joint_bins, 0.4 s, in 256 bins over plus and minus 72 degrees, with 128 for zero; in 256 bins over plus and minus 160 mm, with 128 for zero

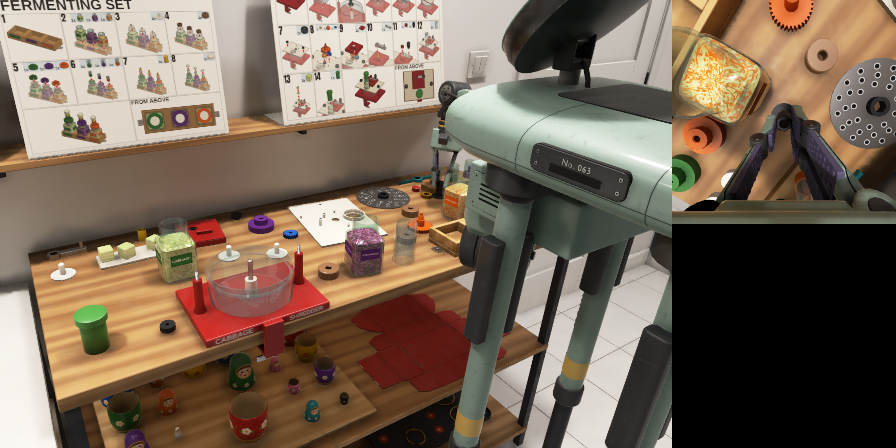R joints 66 102 -88 63 -70 105 -127, 723 -316 76, -12 17 -98, 80 60 0, 17. Torso joints 617. Base. Camera -340 696 632, 76 -47 -44, -52 -86 3

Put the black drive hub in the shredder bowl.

133 133 135 153 137 127 152 1 128 128 128 128
